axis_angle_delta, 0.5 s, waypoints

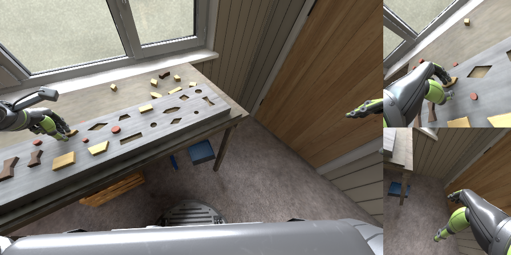R 276 -472 160, 1 0 -100, 99 -16 1, 96, tips 15 -12 123, 21 106 124, 4 106 125, -13 107 122, -28 104 102. L 362 413 79, -2 -4 -100, -83 -55 4, 22, tips 15 -27 124, 23 -64 124, 6 -64 124, -10 -40 65, -22 -39 60. Base. Head -2 51. Camera 92 -6 425, 63 -2 -78, -4 -100 0

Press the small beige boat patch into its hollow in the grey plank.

right position: 0.1 0.1 0.0; rotation: -0.48 0.88 0.03 0.1
left position: -0.3 -0.1 -1.7; rotation: -0.34 0.94 -0.10 1.9; gripper: 3.3; thumb: 0.0 0.4 0.0; index: 0.0 -1.1 0.2; middle: 0.1 -1.2 0.3; ring: 0.0 0.0 0.1; little: 0.0 0.0 0.0
base: 0.0 0.0 0.0
